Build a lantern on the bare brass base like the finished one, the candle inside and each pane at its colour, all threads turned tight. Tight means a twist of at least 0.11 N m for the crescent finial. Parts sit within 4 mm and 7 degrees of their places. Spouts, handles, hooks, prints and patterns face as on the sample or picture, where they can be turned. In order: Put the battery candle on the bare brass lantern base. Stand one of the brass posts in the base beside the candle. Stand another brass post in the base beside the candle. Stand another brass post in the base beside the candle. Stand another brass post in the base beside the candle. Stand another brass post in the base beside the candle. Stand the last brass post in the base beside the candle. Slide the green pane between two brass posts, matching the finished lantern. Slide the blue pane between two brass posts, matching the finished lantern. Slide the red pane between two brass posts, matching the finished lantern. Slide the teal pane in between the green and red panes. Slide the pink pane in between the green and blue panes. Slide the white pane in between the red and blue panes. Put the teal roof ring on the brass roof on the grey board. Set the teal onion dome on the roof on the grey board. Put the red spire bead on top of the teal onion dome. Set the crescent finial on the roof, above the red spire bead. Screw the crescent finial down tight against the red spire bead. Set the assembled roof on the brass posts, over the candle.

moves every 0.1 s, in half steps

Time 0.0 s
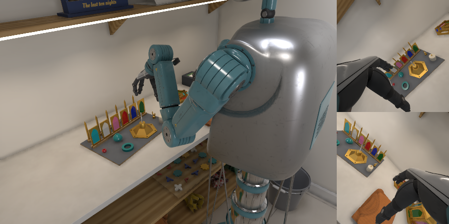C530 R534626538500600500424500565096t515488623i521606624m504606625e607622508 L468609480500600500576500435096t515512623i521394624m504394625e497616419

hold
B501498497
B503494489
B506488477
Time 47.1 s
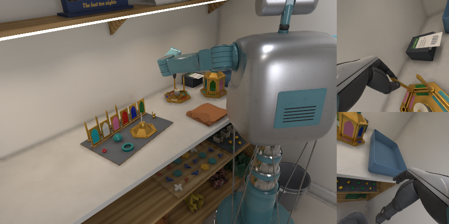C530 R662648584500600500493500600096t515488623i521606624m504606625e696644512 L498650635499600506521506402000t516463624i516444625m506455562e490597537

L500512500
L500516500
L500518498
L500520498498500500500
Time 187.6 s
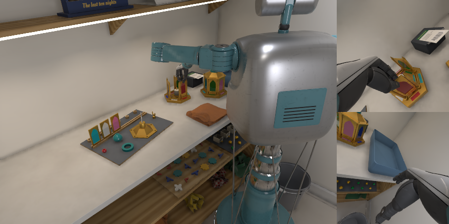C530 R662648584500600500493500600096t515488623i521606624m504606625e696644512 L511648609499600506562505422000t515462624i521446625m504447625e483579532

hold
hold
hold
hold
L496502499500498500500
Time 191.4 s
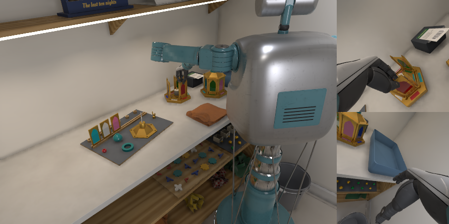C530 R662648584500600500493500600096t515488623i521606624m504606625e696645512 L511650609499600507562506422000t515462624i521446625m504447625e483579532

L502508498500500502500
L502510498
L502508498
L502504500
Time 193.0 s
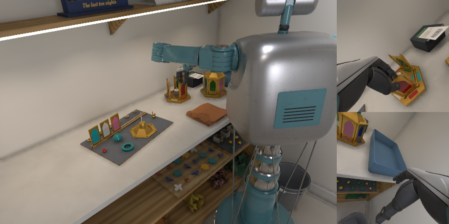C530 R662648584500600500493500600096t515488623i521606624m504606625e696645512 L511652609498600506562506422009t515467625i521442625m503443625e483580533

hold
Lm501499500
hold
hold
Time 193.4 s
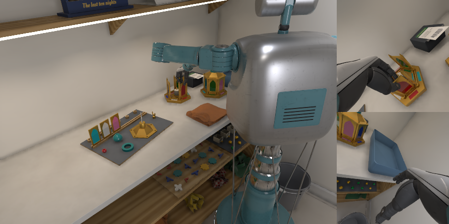C530 R662648584500600500493500600096t515488623i521606624m504606625e696645512 L511652609498600506562506422011t515466624i521440625m504440625e483580533

L500492500
L500482500
L500476500
L500474498
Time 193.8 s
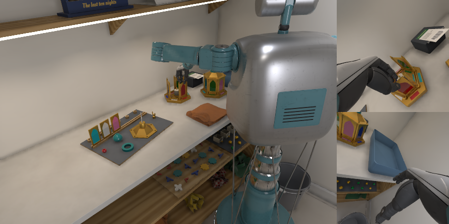C530 R662648584500600500493500600096t515488623i521606624m504606625e696645512 L512649609498600507562506422011t515466624i521440625m504440625e483579532

L500468500
L496462497
L486462486
L470466470
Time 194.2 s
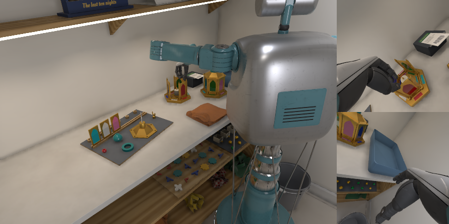C530 R662648584500600500493500600096t515488623i521606624m504606625e696645512 L510641608498600506562506422011t515466624i521440625m504440625e481576530

L450472451500496500500
L434480435498494500500e460492418
L425486426498496500500e460496402
L424490421498496500500
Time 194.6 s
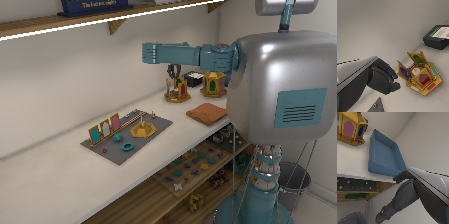C530 R662648584500600500493500600096t515488623i521606624m504606625e696644512 L497636595498600506565506424011t515466624i521440625m504440625e473575513

L423492423498494500500
L423494425
L423496423500496502500
L423496423500494502500
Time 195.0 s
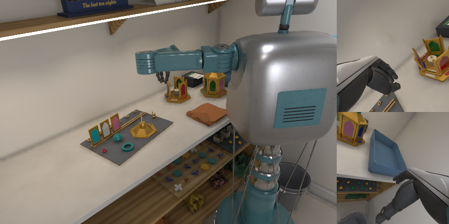C530 R662648584500600500493500600096t515488623i521606624m504606625e696644512 L480635578498600506567506426011t515466624i521440625m504440625e469578489

L423498423498494500500
L423498423498496500500e517516403
L421500423498496500500e522520408
L421500423498494500500
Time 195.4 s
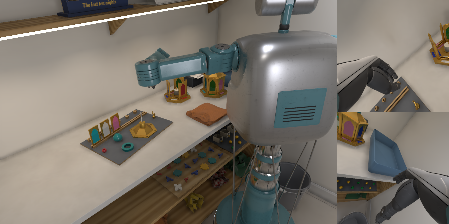C530 R662648584500600500493500600096t515488623i521606624m504606625e696644512 L464634561498600505570505428011t515466624i521440625m504440625e472581468

L423502423500494500500
L423502423500494500500
L423502423e530506441
L423504423498496502500e526504453
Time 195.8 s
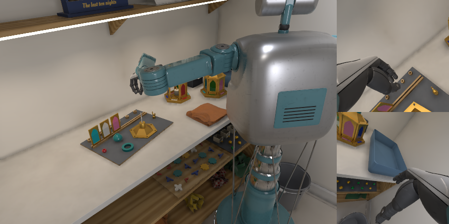C530 R662648584500600500493500600096t515488623i521606624m504606625e696644512 L447635544498600504572504431011t515466624i521440625m504440625e479583453

L421504425498494502500e526504457
L421504423498494500500e520498468
L423506423500494500500e520500470
L423506423e515502480
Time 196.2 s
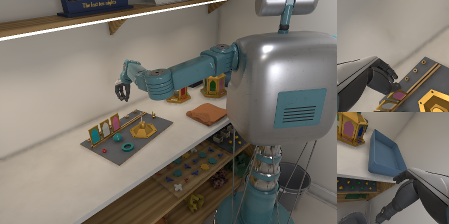C530 R662648584500600500493500600096t515488623i521606624m504606625e696644512 L432635529498600503575504434011t515466624i521440625m504440625e483583445

L423510423498496500500e510502487
L423510423498494502500e503504496
L423512425498494502500e500508502
L423514423
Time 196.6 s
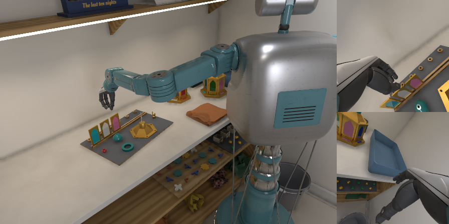C530 R662648584500600500493500600096t515488623i521606624m504606625e696644512 L413638511497600503577504437011t515466624i521440625m504440625e485584444

L425516426500496500500
L429522430500494502500
L443528444
L461532461498498502500
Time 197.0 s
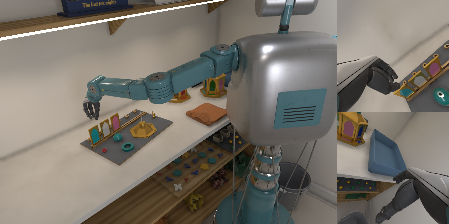C530 R662648584500600500493500600096t515488623i521606624m504606625e696645513 L398642496497600503579504439011t515466624i521440625m504440625e482588448

L479532479
L493526493
L500514500
L500504500500498500500
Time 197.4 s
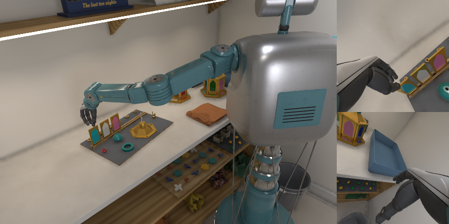C530 R662648584500600500493500600096t515488623i521606624m504606625e696645513 L396648493497600502579504439011t515466624i521440625m504440625e481590451

hold
hold
hold
L502508500t500503500i500496500m500497500
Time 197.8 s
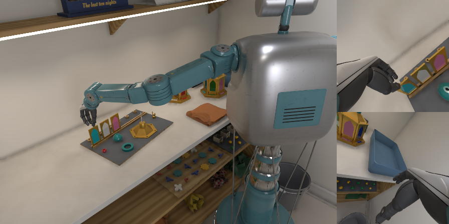C530 R662648584500600500493500600096t515488623i521606624m504606625e696645513 L396648493497600502580504440011t515466624i521440625m504440625e481590451

L504518501
L504530501t500503500
L502536500
L500530500
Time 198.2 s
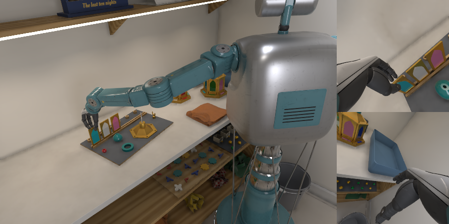C530 R662648584500600500493500600096t515488623i521606624m504606625e696645513 L396655493497600502580503440018t515469625i521436625m504437625e481593451

L500520500
L500510502
hold
L500500500
hold
Lt500496500i500502500m500503500
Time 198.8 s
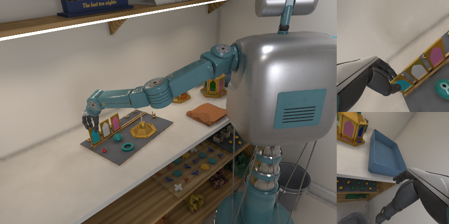C530 R662648584500600500493500600096t515488623i521606624m504606625e696645513 L396656493497600502580504440018t515470625i521436625m504437625e481594452

Lt500494500i500504500m500505500
hold
Lt500495500i500504500m500505500
Lt500495500i500504500m500505500
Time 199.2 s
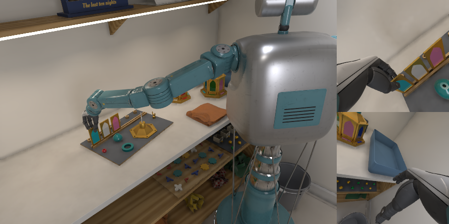C530 R662648584500600500493500600096t515488623i521606624m504606625e696645513 L396656493497600502580503440008t515464625i521440625m504442625e481594452

Lt500495500i500504500m500505500
Lt500495500i500504500m500505500
Lt500500499i500505500m500500499
Lt500500499i500505500
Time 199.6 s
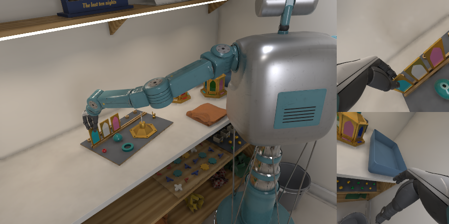C530 R662648584500600500493500600096t515488623i521606624m504606625e696645513 L396656493497600502580504440003t515462625i521445626m504445626e481594452

Lt501493498i500501499m500503499
Lt501488497i500502498m500504499
Lt502484496i499504498m500505499
Lt501487496i499506498m500505498
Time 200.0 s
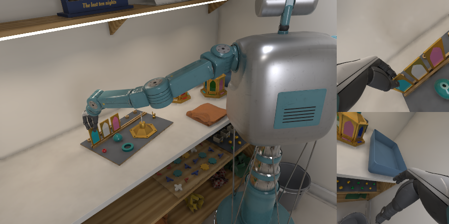C530 R662648584500600500493500600096t515488623i521606624m504606625e696645513 L396656493497600502580503440000t515460625i521444625m504445626e481594452

hold
Li500507497m500506497
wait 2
L500494500
L500486500
L500480500
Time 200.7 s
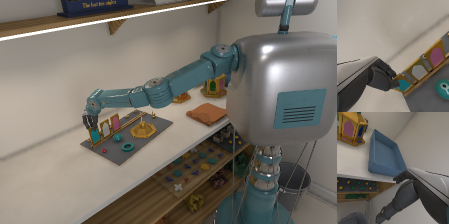C530 R662648584500600500493500600096t515488623i521606624m504606625e696645513 L396655493497600502580503440000t515460625i521445625m504445626e481593451

L500480500
L500480500
L500480500
L500480500
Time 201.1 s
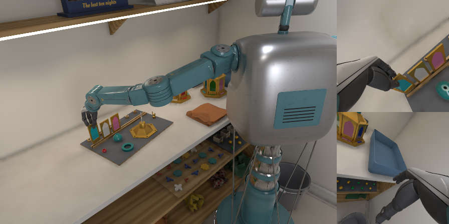C530 R662648584500600500493500600096t515488623i521606624m504606625e696645513 L396651493497600502580503440000t515460625i522444625m504445626e481591450

L500480500
L500486500
hold
hold
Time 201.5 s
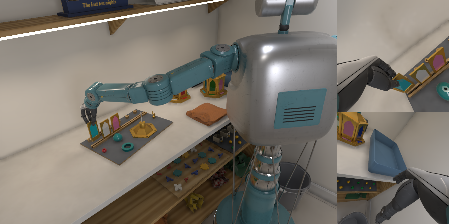C530 R662648584500600500493500600096t515488623i521606624m504606625e696645513 L396648493497600502580503440000t515460625i522444625m504445626e481590450

hold
Le500508502
Le503528504
Lm501507497e505538507
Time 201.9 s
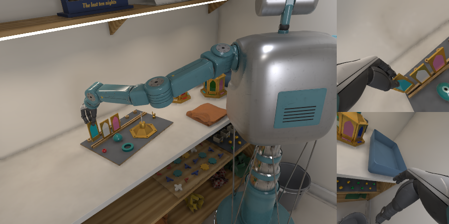C530 R662648584500600500493500600096t515488623i521606624m504606625e696644512 L396648493497600502580504440000t515460625i522444625m504445626e482593450

Le505538509
Le505536511
Le504538515
Le502530514
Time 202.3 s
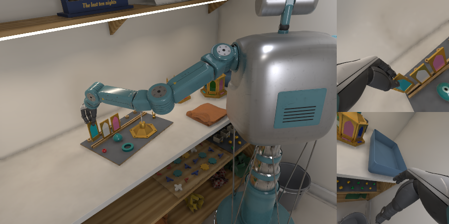C530 R662648584500600500493500600096t515488623i521606624m504606625e696644512 L396648493497600502580503440000t515460625i522444625m505446626e483601453

hold
hold
hold
L500486500
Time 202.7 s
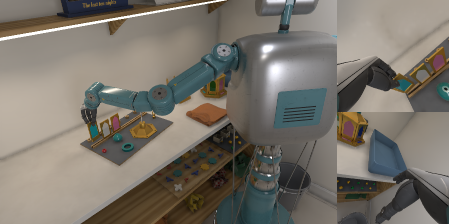C530 R662648584500600500493500600096t515488623i521606624m504606625e696644512 L396648493497600502580503440000t515460625i522444625m505446626e483603454

L500466500
L500438500
L500416500
L500408500
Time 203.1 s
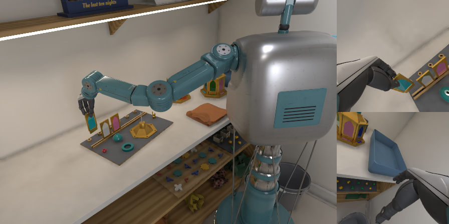C530 R662648584500600500493500600096t515488623i521606624m504606625e696644512 L396633493497600502580504440000t515460625i522444625m505446626e482598452

L502414502
L509436509500498500500e494480499
L517460520500496500500e501494496
L539478543500492500500t499489496e508506489
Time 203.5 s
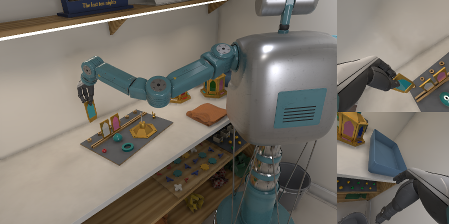C530 R662648584500600500493500600096t515488623i521606624m504606625e696644512 L399621497497600502581504442000t515460625i522444625m505446626e481593452

L558488564500488500500e510508485
L571492576500486500500e510508487
L576494581500484500500e503502496
L576494583500484498500e497502506
